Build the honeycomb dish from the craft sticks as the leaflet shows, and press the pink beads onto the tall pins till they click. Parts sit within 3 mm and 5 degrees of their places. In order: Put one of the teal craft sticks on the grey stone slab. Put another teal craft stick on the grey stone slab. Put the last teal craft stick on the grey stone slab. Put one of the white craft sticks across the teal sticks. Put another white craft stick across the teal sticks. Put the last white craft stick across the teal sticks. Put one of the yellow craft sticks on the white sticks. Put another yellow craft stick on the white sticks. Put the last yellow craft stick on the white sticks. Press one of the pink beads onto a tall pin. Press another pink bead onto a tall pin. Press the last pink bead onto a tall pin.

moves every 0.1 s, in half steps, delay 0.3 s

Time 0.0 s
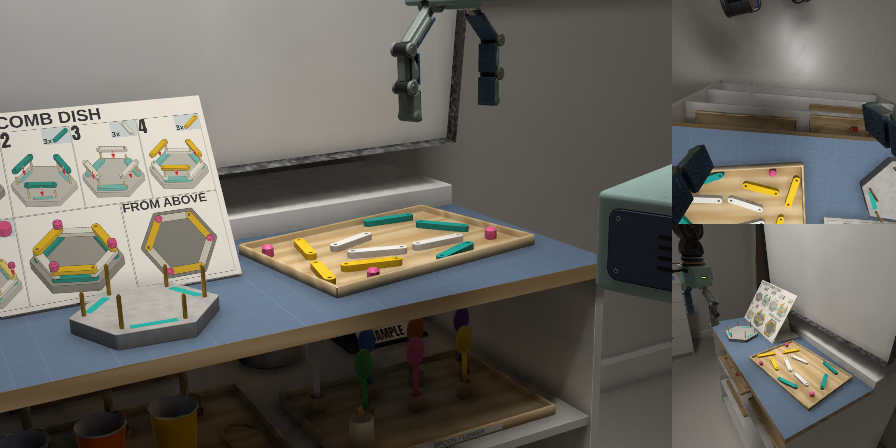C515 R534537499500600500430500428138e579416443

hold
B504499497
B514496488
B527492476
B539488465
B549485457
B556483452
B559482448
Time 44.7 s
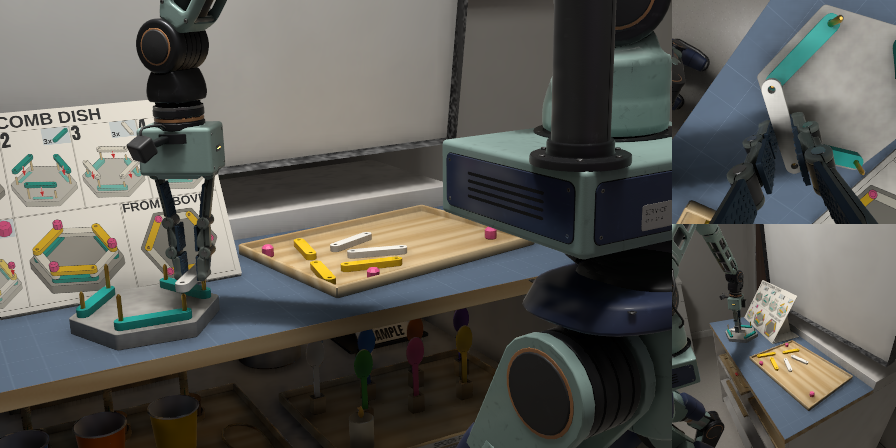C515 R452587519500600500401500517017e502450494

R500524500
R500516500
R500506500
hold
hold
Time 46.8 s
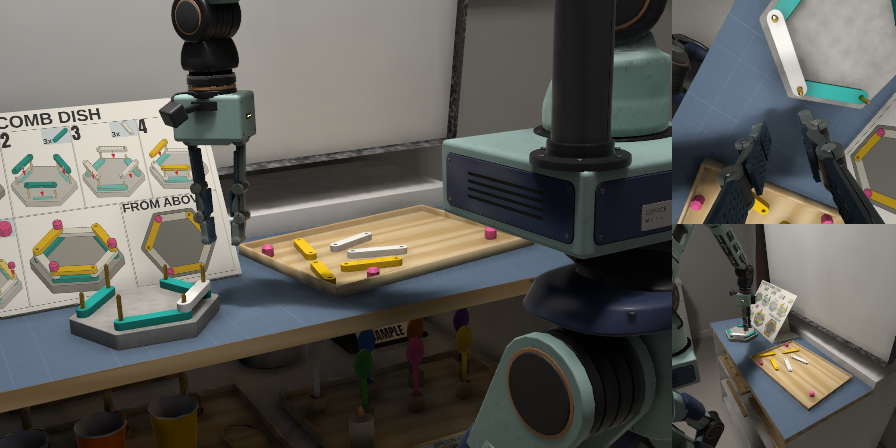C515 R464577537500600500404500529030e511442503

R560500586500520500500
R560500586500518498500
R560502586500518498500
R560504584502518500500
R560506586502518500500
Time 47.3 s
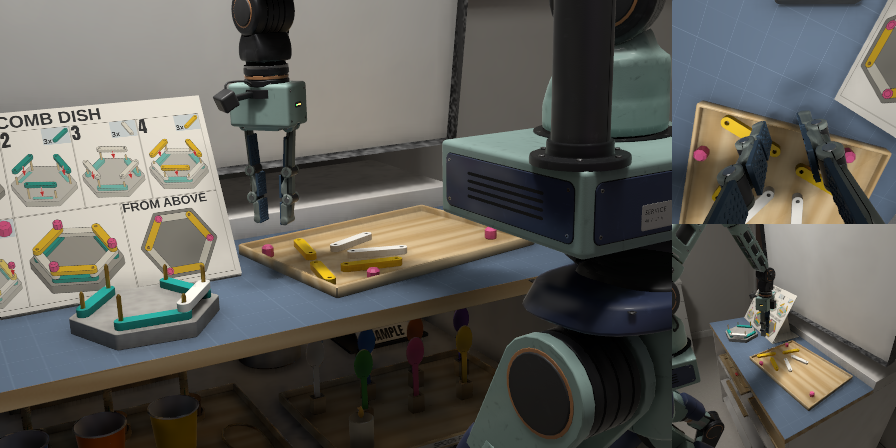C515 R480577560500600500411500545030e517442516

R558512584500518500500
R555520581500516500500
R551524571502514500500
R540528557502510500500
R531532545502508500500
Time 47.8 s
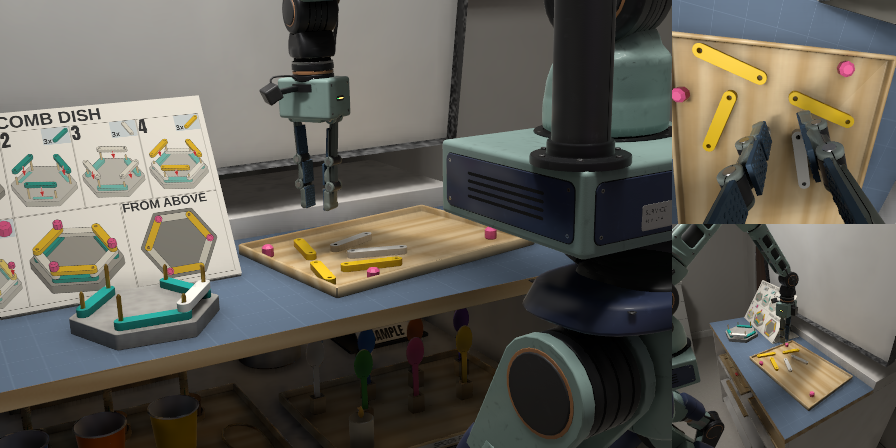C515 R497580585500600499420501560030e522448529

R522530530502506500500
R512524520502504502500
R506516511
R503506504500502500500
hold
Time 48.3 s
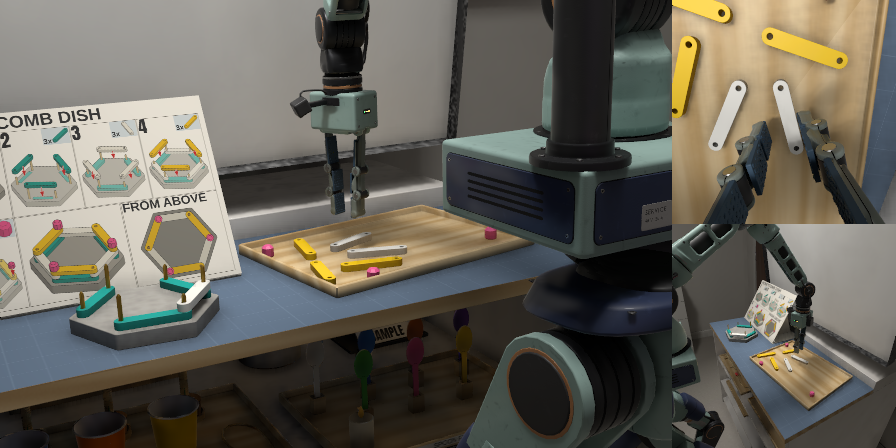C515 R505588597500600500425500566030e523455538

hold
hold
hold
hold
hold
hold
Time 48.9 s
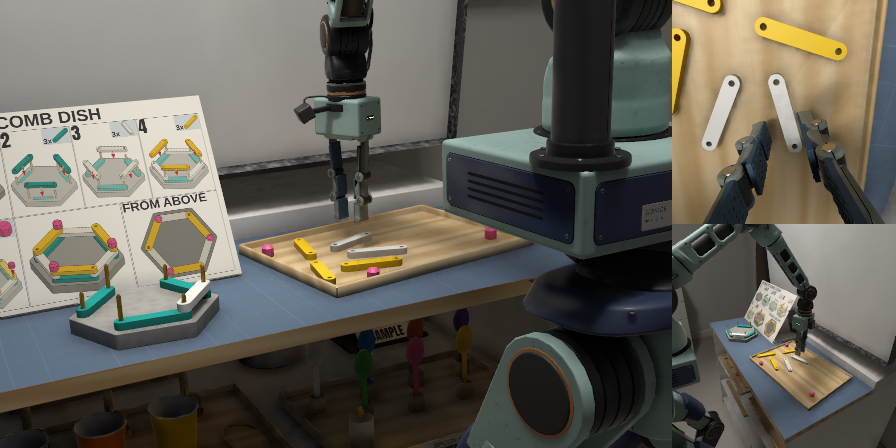C515 R505588597500600500425500567030e523455539

R498508500
R498520502
R498530502
R498534502500498500500
R500532502
R500528502
R500520502
R500514500
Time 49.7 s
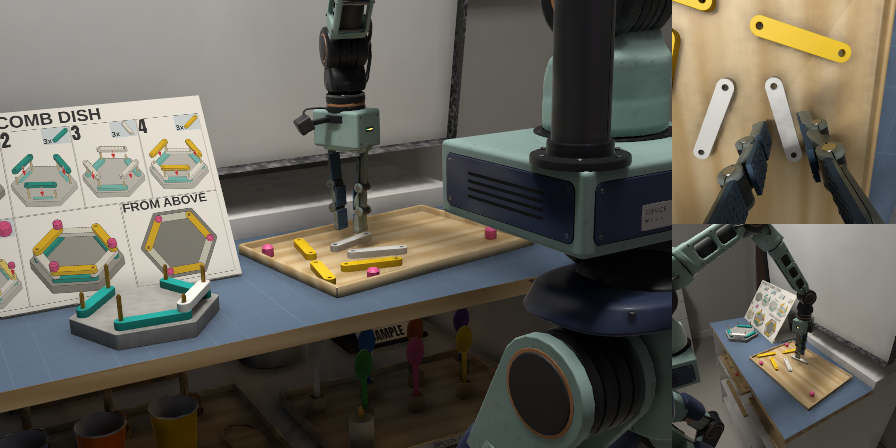C515 R504595597500600500425500566030e522460542

hold
hold
R500500500
R500500500500500500470
hold
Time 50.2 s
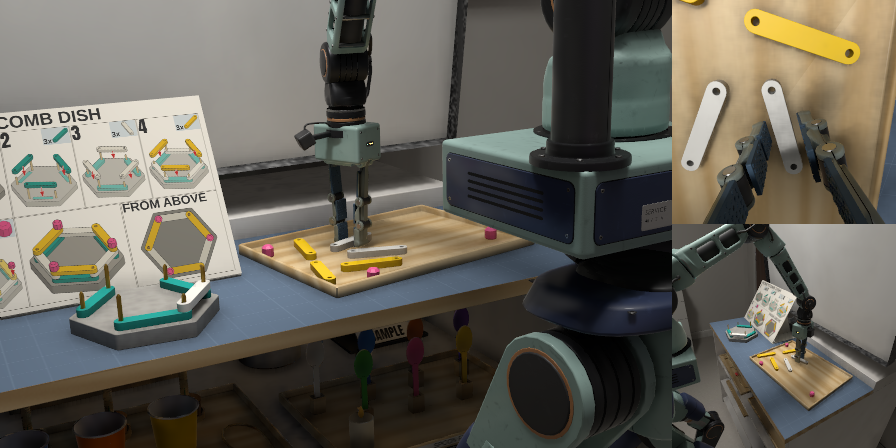C515 R505599598500600500425500566030e521462543

hold
hold
hold
hold
hold
hold
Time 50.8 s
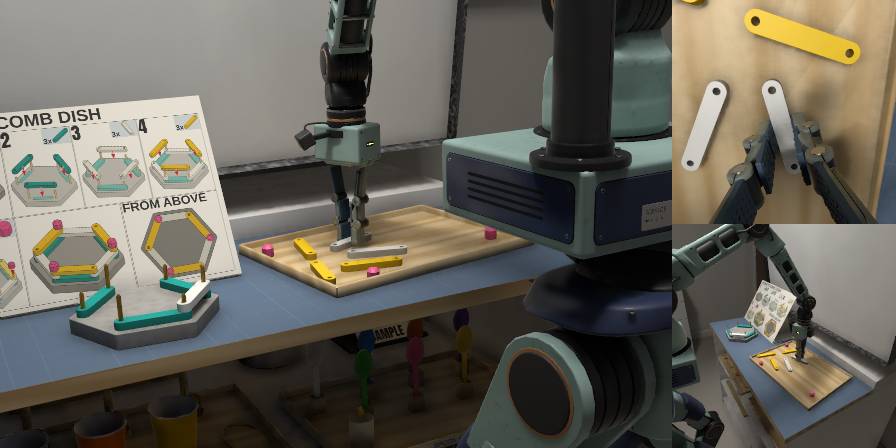C515 R505599598500600500425500566017e521462543

R500486500
R500466500
R495444497500494500500
R490430490500486500500
R471428469500478500500
R453436448500470498500
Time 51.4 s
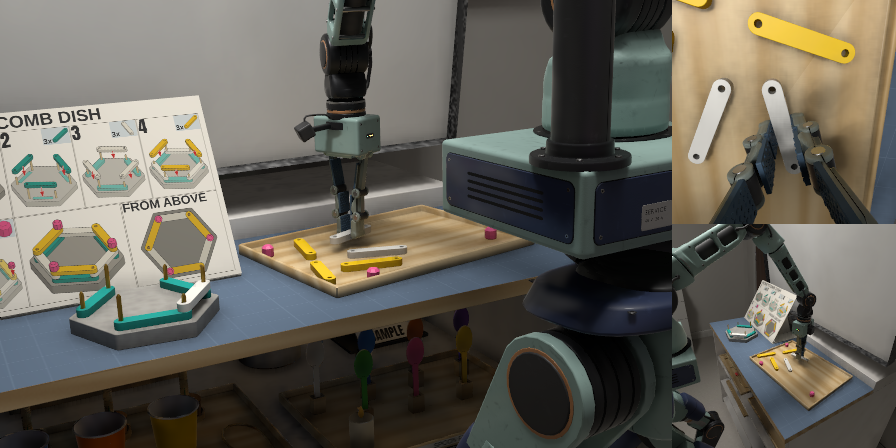C515 R504590597500600500423500563017e523458540

R438458433500466498500
R433478428498464498500
R432492426498464500500
R433498428500464500500
R435502429500464500500
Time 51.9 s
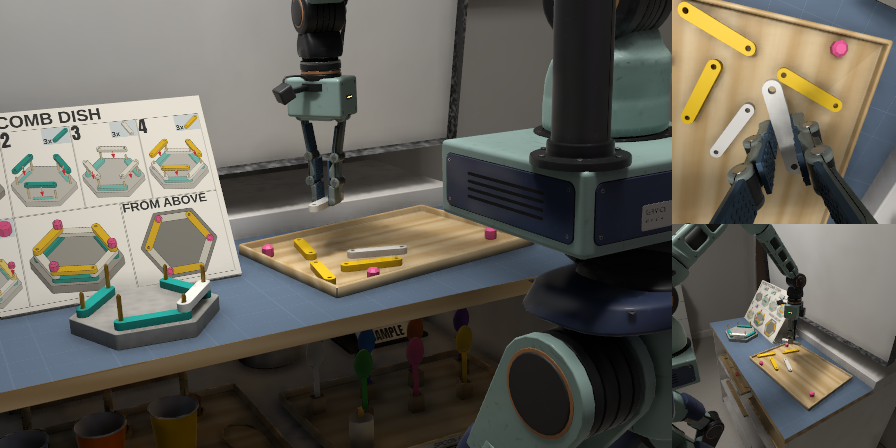C515 R490578581500600500408500538017e521447528

R435500429498464500500
R438500433498464500500
R438500435498464500500
R438500435500462500500
R440500434500464502500
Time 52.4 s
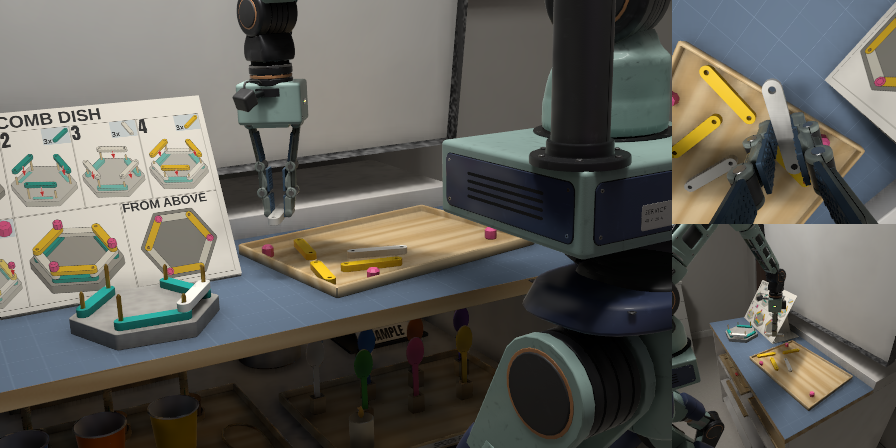C515 R474578564500600500400500509017e516445519

R440500433500464502500
R440500433500464500500e473508467
R438500433500464500500
R435500431500464500500
R435500431500464500500
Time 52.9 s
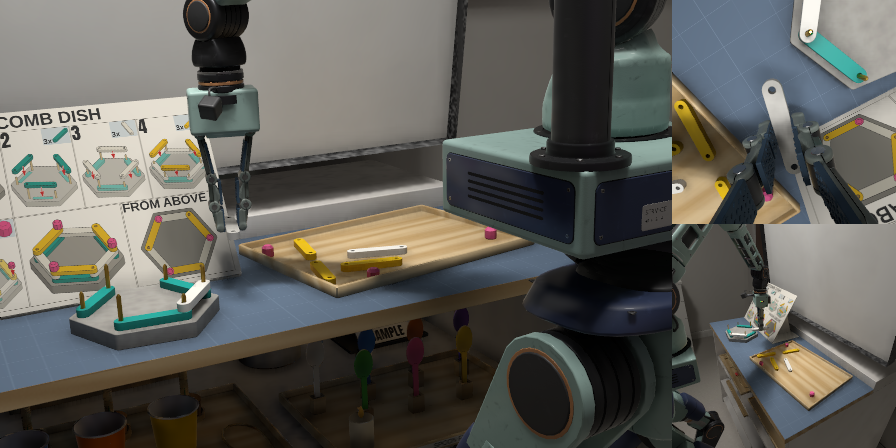C515 R458578546500600500403500474017e510446511

R435502427498462500500
R432504426498464502500
R432504426500466502500
R435504429500468500500
R442506436500472500500
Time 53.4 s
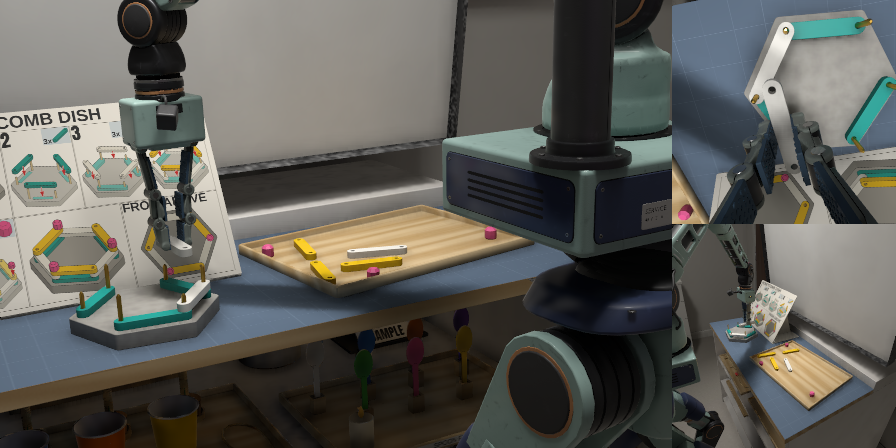C515 R440578527500600500418500443017e503451504

R451510447500478502500
R461510457500484502500
R471510469498488500500
R482508481500492500500
R492506489
